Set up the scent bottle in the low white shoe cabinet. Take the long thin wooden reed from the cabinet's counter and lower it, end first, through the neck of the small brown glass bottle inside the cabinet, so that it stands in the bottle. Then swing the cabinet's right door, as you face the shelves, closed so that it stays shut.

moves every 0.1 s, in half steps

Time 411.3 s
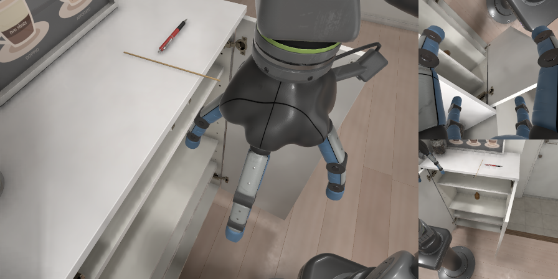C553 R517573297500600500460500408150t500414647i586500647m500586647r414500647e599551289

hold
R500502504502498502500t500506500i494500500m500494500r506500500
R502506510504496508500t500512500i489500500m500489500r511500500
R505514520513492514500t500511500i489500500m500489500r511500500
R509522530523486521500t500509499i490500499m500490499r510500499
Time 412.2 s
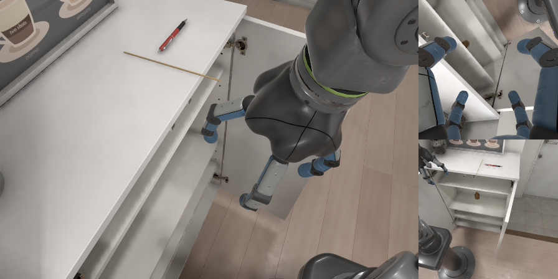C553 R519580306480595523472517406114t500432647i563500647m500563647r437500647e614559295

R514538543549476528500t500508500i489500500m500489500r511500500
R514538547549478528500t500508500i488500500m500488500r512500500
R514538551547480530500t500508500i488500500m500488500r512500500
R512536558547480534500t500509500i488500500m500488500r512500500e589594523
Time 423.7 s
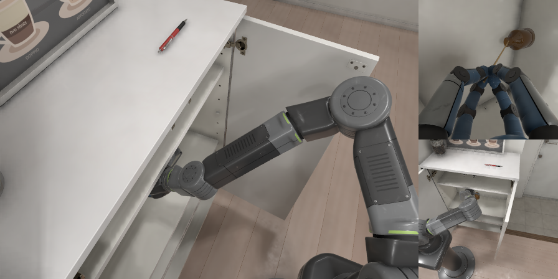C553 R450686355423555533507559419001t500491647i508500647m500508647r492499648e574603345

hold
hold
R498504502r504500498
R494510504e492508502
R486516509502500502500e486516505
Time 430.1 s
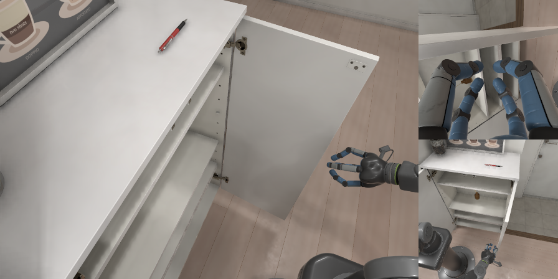C553 R607698375435557550490559420026t500479647i521500647m500521647r479500647e661614265

R582506613484496491500e491492618
R553506630484496489500e481492639
R511508634485498485500e470488645
R477508625489498484500
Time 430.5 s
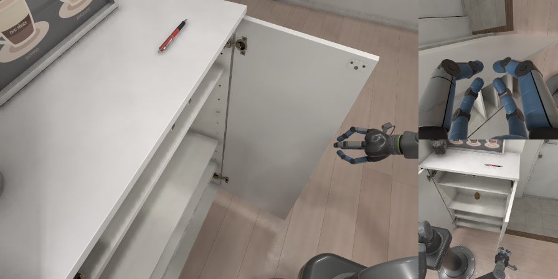C553 R615699396438566543496552415026t500479647i521500647m500521647r479500647e659613286

R458506596493500484500
R457504566
R471502531498502492500
hold
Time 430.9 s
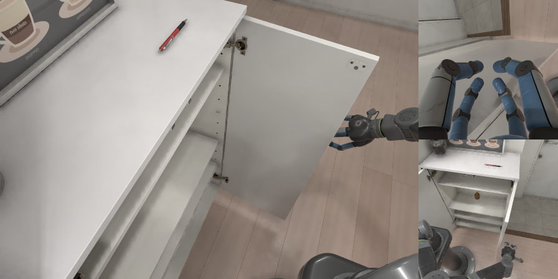C553 R609700407442570541499550413026t500479647i521500647m500521647r479500647e653611301

R496500502
hold
hold
R490500494
R478500489502500502500
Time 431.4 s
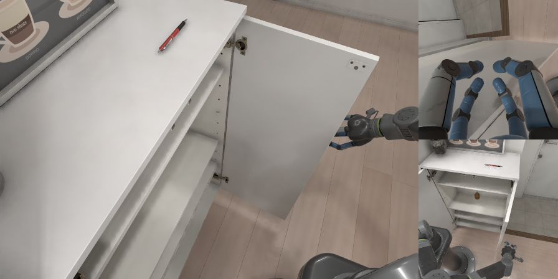C553 R609700407443571541499550413026t500479647i521500647m500521647r479500647e653610302

R453500476
R435500465502500502500
R418500445502500504500
R415502427504500506500
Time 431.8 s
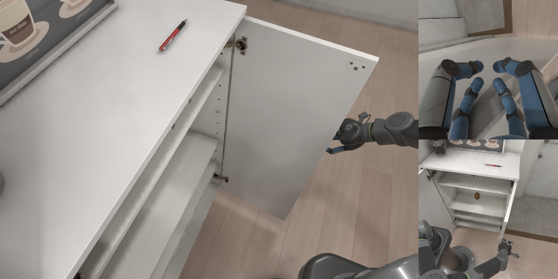C553 R599700402442570542499551414026t500479647i521500647m500521647r479499647e653607300

R414502409504500508500
R418502403506500508500r500501500
R420500401506500508500
R416500401506498508500
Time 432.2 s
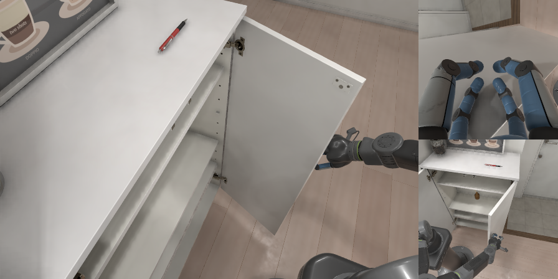C553 R585700386439566544496553416026t500479647i521500647m500521647r479500647e655605292

R412500407506498508500
R406502412506496510500
R399502422506494510500
R393502428506492510500
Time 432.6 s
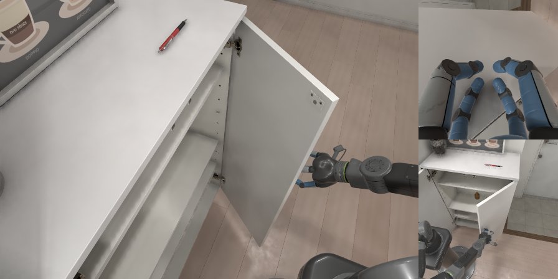C553 R569700371435561546495556418026t500479647i521500647m500521647r479500647e657607287

R385500436506492510500
R380500443504492510500
R376500451504494510500e485536569
R374502461504494510500e473538587
